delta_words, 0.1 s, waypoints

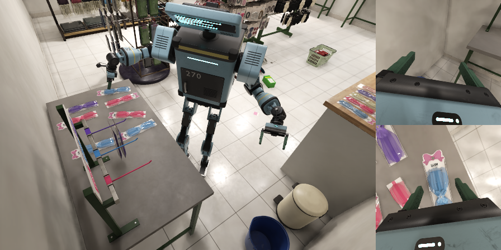R -546 928 1229, -33 94 -10, -30 -1 95, 79. L 507 854 653, -35 28 -89, -89 19 41, 110. Base. Camera 996, 4 74 67, 100 -5 0

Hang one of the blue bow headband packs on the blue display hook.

R left 11 down 26 near 7 tipnear 1 L left 1 up 1 near 1 tipaway 0
